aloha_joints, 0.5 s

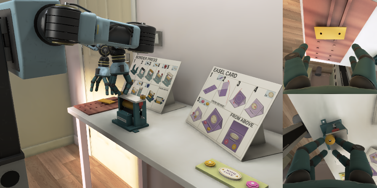R joints 78 3 -93 82 -101 92 -84, 416 44 148, -3 -12 -99, 96 -27 0, 24, tips 19 -20 131, 19 20 131, -19 14 131, -19 -14 131. L joints 94 51 -125 83 -75 68 -51, 466 326 86, -18 -4 -98, 24 -97 0, 109, tips 19 62 131, 19 -63 131, -19 -63 131, -19 63 131. Torso joints 819. Base. Camera -228 -994 479, 57 78 -27, 80 -60 -3
[1.648, 0.898, -2.178, 1.451, -1.311, 1.181, -0.888, 0.97, 0.019, 0.062, 0.131, 0.019, -0.063, 0.131, -0.019, -0.063, 0.131, -0.019, 0.063, 0.131, 1.366, 0.058, -1.620, 1.435, -1.756, 1.606, -1.474, 0.22, 0.019, -0.020, 0.131, 0.019, 0.020, 0.131, -0.019, 0.014, 0.131, -0.019, -0.014, 0.131, 0.819, 0.000, 0.000, 0.000]

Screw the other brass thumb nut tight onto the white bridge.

[1.647, 0.899, -2.178, 1.448, -1.310, 1.180, -0.892, 0.97, 0.019, 0.062, 0.131, 0.019, -0.063, 0.131, -0.019, -0.062, 0.131, -0.019, 0.062, 0.131, 1.367, 0.052, -1.620, 1.427, -1.755, 1.606, -1.485, 0.02, 0.019, 0.013, 0.114, 0.019, -0.025, 0.100, -0.019, -0.026, 0.103, -0.019, 0.025, 0.103, 0.819, 0.000, 0.000, 0.000]
